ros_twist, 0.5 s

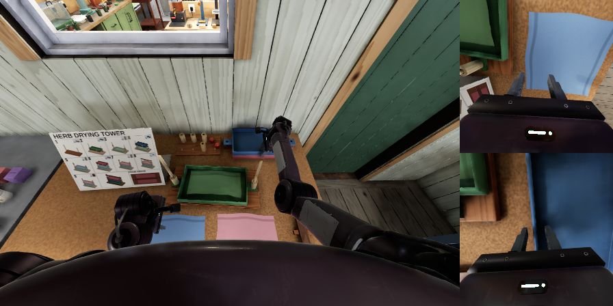R 620 -172 62, 0 26 -97, 100 1 0, 36. L 257 252 132, 6 0 -100, -100 0 -6, 48. Base. Head 0 54. Camera 126 7 744, 58 0 -82, 0 -100 0

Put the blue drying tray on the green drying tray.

right_twist: {linear: {x: 0.000, y: 0.001, z: -0.006}, angular: {x: 0.00, y: 0.01, z: 0.00}}
right_gripper: {position: 0.000}
left_twist: {linear: {x: 0.000, y: 0.000, z: 0.000}, angular: {x: 0.00, y: 0.00, z: 0.00}}
left_gripper: {position: 0.048}
cmd_vel: {linear: {x: 0.000, y: 0.000}, angular: {z: 0.000}}
head: {pan: 0.00, tilt: 0.00}
